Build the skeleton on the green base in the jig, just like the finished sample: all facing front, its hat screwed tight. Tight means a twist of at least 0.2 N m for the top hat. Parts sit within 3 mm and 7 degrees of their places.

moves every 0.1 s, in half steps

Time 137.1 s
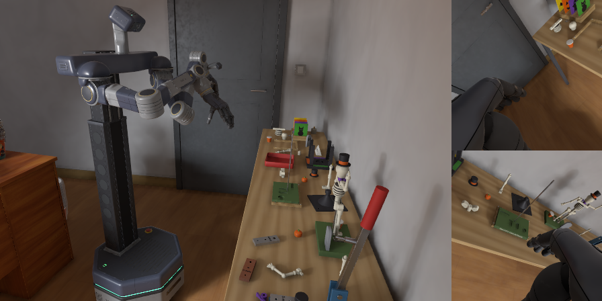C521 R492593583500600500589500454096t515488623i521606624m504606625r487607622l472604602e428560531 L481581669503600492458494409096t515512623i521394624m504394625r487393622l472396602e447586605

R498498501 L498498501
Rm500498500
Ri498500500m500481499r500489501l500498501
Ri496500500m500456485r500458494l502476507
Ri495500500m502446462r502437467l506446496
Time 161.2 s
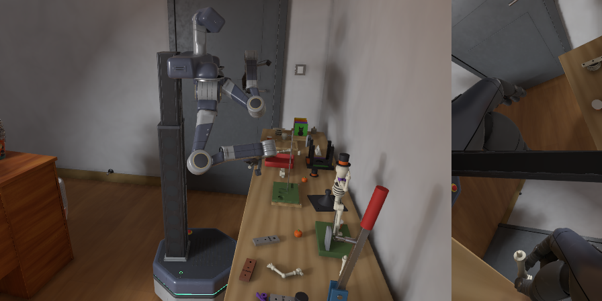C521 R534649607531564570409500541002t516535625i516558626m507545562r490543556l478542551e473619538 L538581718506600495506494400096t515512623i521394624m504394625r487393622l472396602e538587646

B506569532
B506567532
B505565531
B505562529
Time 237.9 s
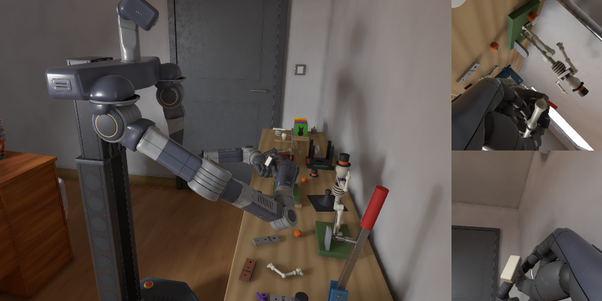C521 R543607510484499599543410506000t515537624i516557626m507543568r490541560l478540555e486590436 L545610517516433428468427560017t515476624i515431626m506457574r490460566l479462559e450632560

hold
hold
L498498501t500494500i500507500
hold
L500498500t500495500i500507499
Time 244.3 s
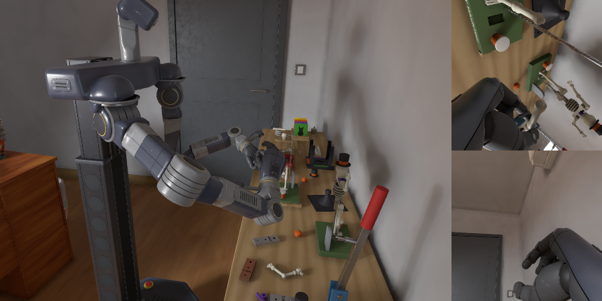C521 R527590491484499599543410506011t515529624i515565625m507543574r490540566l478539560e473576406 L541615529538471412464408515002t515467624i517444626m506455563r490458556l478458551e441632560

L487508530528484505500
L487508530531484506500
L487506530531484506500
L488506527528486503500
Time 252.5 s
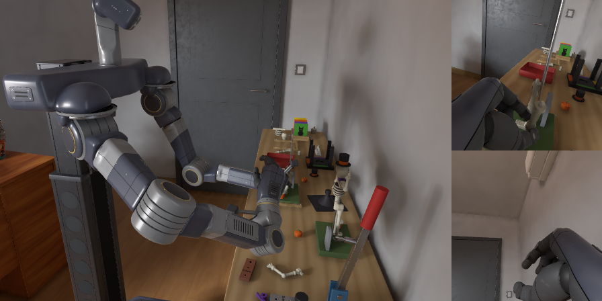C521 R522590459483499599543410506011t515529624i515565625m507543574r490540566l478539560e467576374 L563643539564561546540525412002t515466624i516443626m506455563r490457556l478458551e470623523

L495498509484498494500
L495498513480498494500t503492498
L495500513480500496500
L495500513480500496500
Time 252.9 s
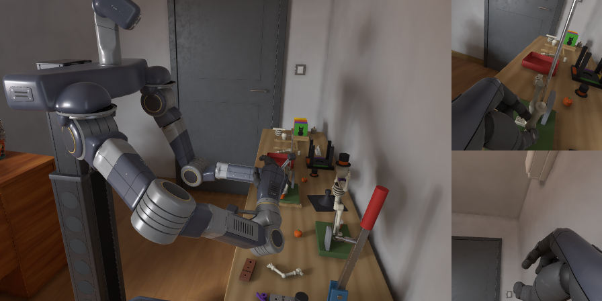C521 R522590459483499599543410506011t515529624i515565625m507543574r490540566l478539560e467576374 L562643541566564539542512410002t515467624i516443626m506455563r490457556l478458551e468625524

L495500513480500494500
L494502511484500494500
L495504509492500497500
L496504506
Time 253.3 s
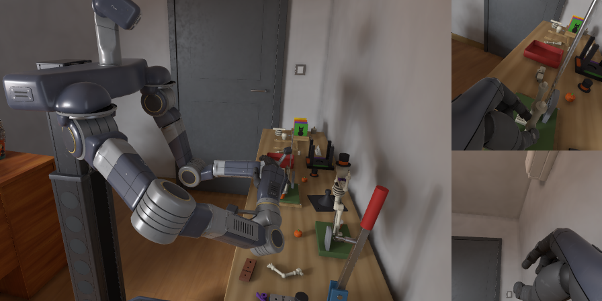C521 R522590459483499599543410506011t515529624i515565625m507543574r490540566l478539560e467576374 L562644543568566532542500409002t515467624i516443626m506455563r490457556l478458551e466626525

hold
hold
hold
Rt500497501i500504501m500500502
Rt500486502i500516502m499500515
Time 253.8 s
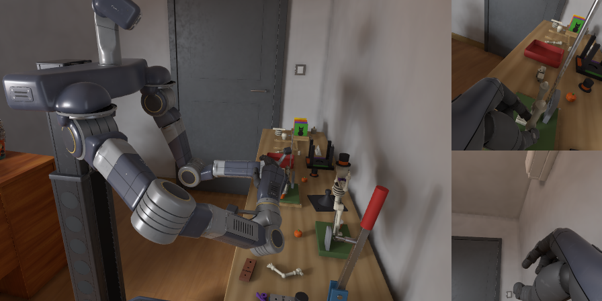C521 R522590459483499599543410506014t515527625i515568626m506543576r490540566l478539560e467576374 L562644543568566532542500409002t516467624i516443626m506455563r490457556l478458551e466626525

Rt500472501i502526501m497523540
Rt500466498i505530498m497551545
Rt501473497i506523497m501559530
Ri506514497m502535509
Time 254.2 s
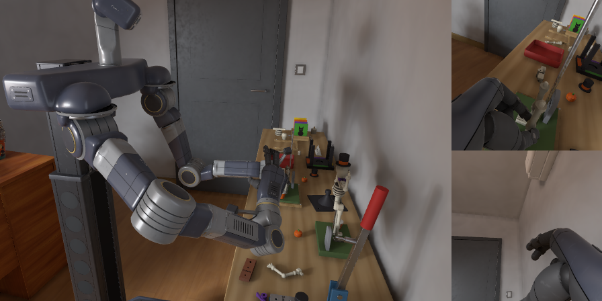C521 R522590459483499599543410506095t515490624i521603625m505597626r490540566l478539560e467576374 L562644543568566532542500409002t516467624i516443626m506455563r490457556l478458551e466626525

Rm502517501
Rm501507500
Rt500502501i501496501m501497500 Lt501492498i501508498
R496498495504504505500t499511501i500485501m500489499 Lt500497499i500503499
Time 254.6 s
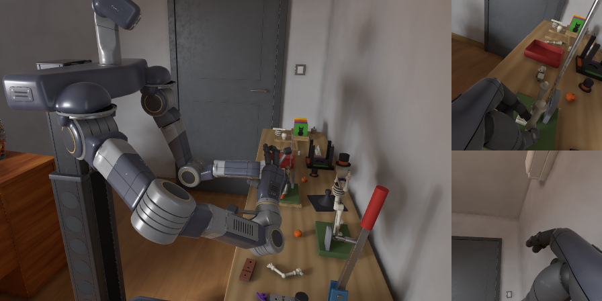C521 R522590459484499599543410506096t515489623i524603625m506602626r490540566l478539560e467576374 L562644543568566532542500409002t516467624i516443626m506455563r490457556l478458551e466626525

R492496488511510510500i500484501m500489499 Lt500501500i500499500
R487494482517516514500t500513501i500488500m500488500 Lt500502500i500498500
R484494479519518518500i500488500m500487500 Lt500503500i500497500
R483494477520520519500i500487500m500488500 Lt500504500i499496500
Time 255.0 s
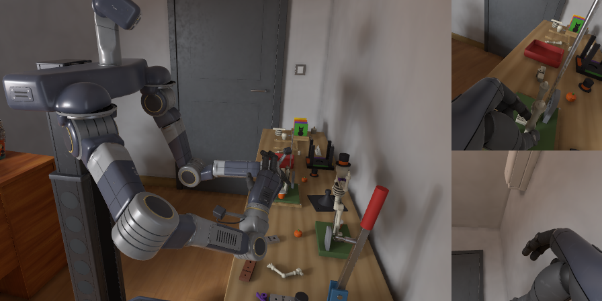C521 R520588454497484599553416488065t515504626i524583625m506585625r490540566l478539560e460581369 L562644543568566532542500409007t515470624i516441626m506455563r490457556l478458551e466626525

R485492476523520520500t500503498i500488500m500488500 L496498500t500506500i499491500m500500502r500502503l501502502
R486492478523520520500t500508499i500495500m500488500 L484486494t500503500m500501507r500503504l500501502
R484492479522520519500t500510500i500495500m500495500 L468468488m500500505r500500505l500502505
R484492479522520519500t500512500i500496500m500496500 L465456490500508500500m500500503r500500504
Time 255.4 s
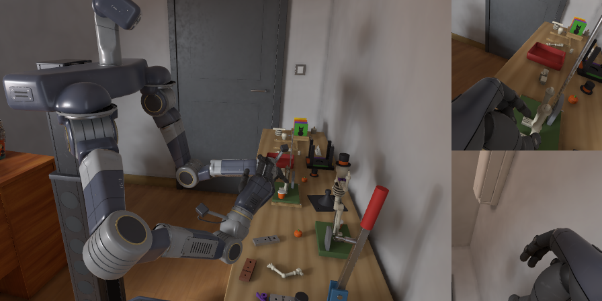C521 R518586449516469594561429466046t515513625i524573625m506574625r490540566l478539560e448588365 L557640542568566531541500409014t515474624i515432626m506456569r490459561l478460555e464627525

R484492479523520520500t500511500 L471452498500516500500i500500499m500500502
R484492479523520520500t500503500i500498500m500496500r500500499 L483452515500524500500m500500502r500500502l501500502
R485492481522520519500t500501500i500499500m500499500r500501500 L495454527500532500500m500500502r500500502
R485492481520520519500t500501500 L501456530499536498500m500500502r500500502l501500502
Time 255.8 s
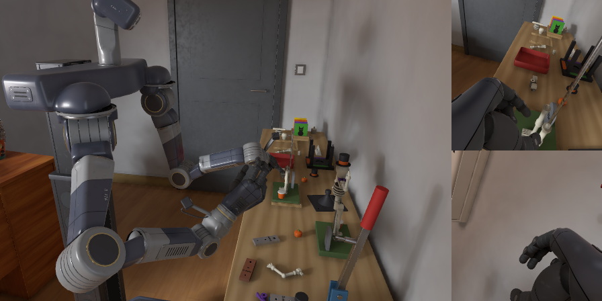C521 R515584444536457583564447445037t515519625i523571625m506571625r490540566l478539560e436596364 L555629544573566516521500402014t515474624i515432625m506456571r490459564l479461558e456629528

R485490481520520519500t500507499i500498500m500498500r500500499l501501499 L503456530499536498500m500500502r500500502l500500502
R485490481522518519500t500501500i500501500m501500500r500499500l501500500 L503456530500536500500m500500502
R485490481522520519500t500501500m500501500 L503456531500538500500m500500502r500501501
R485492481523520520500r500500501 L503456531499538498500
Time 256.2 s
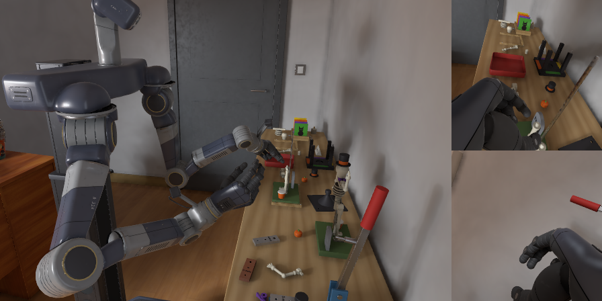C521 R513582438555452568561467428034t515522624i524571625m506571625r490540566l479539559e424603367 L556620550575566494493499400014t515474624i515432625m507456573r490460566l478461559e451630530

R485490481523520520500 L503456531499536498500m500500501
R485490483522520519500 L503458530502536499500
R487490482522520519500 L503456530502536499500
R487490482520518519500 L505456531500538500500
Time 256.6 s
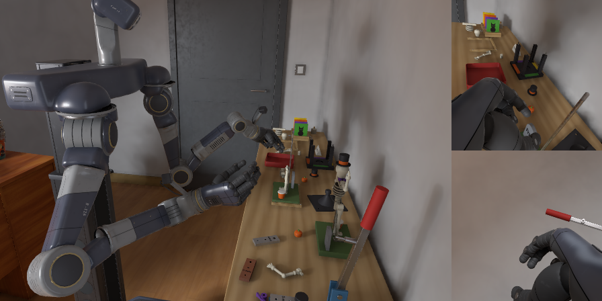C521 R511580433571451550552489415035t515522624i524572625m506571625r490540566l479539560e415609372 L557610556571566474466499406014t515474624i515432625m507456574r490460566l478461559e453630533

R488490483517516518500 L505456531500538500500e536488534
R490490487515514513500 L504460527499534498500
R491494491510510508500 L503462525499532498500
R493496494507506506500 L504468518500528500500
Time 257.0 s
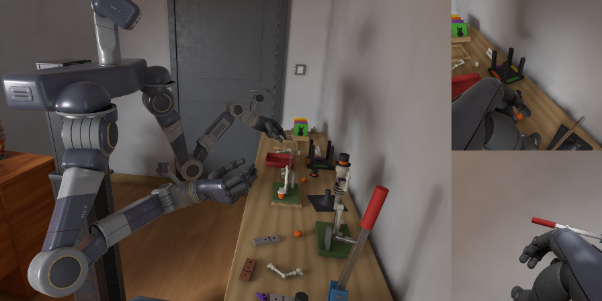C521 R509579430580454539545503411035t515522624i524572625m506571625r490540566l479539560e412614377 L558602562562565457443499418014t515474624i515432625m507456574r490460566l478461559e461627540

L502476514500520500500
L500486509500512500500
hold
L497498499
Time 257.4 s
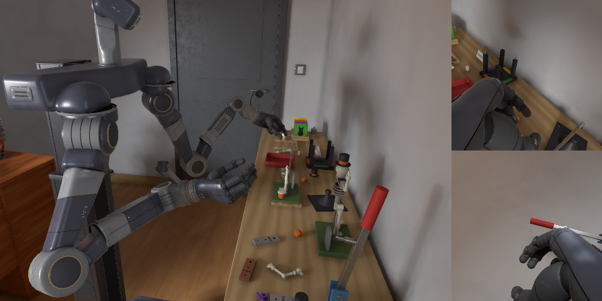C521 R509579430580454538544504410035t515522624i524572625m506571625r490540566l479539560e412614377 L558599563558566452437499423014t515474624i515432625m507456574r490460566l478461559e465625543

hold
hold
hold
R499498498
L497500497
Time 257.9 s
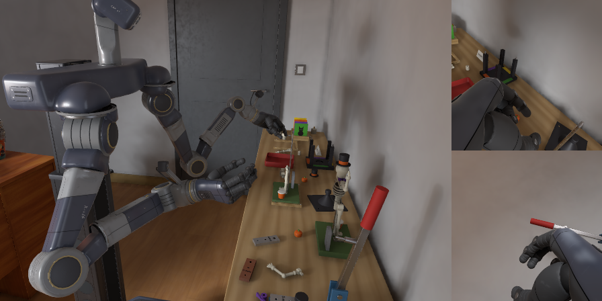C521 R510578430580454538544504410035t515522624i524572625m506571625r490540566l479539560e412614377 L558599563558566452437499422014t515474624i515432625m507456574r490460566l478461559e465625543

hold
L499498498
hold
hold
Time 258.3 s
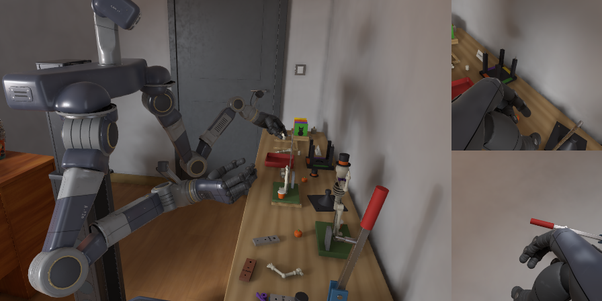C521 R510578430580454538544504410035t515522624i524572625m506571625r490540566l479539560e412614377 L558599562558566452437499422014t515474624i515432625m507456574r490460566l478461559e465625543

R497498499 L498496501
R497490499e502490499 L496488502e500490500
R497476499e503478501 L496476500e497478499
R497464499e503466501 L497464499e497466499
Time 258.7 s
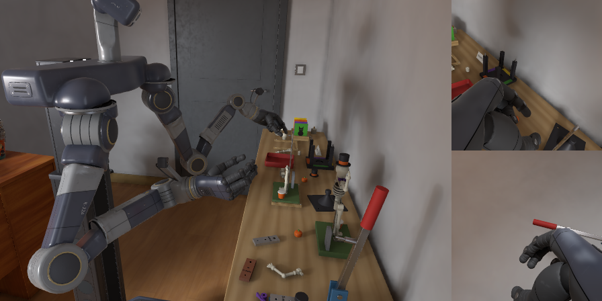C521 R510575430580454538544504410035t515522624i524572625m506571625r490540566l479539560e412612377 L558596562558565452437499422014t515474624i515432625m507456574r490460566l478461559e465622543

R497456499e503462501 L497456499e503458501
R498450501e503462503 L498450501e505456502
R498452501e502462504 L498450501e505456502
R497456499e501460502 L498456501e502458499
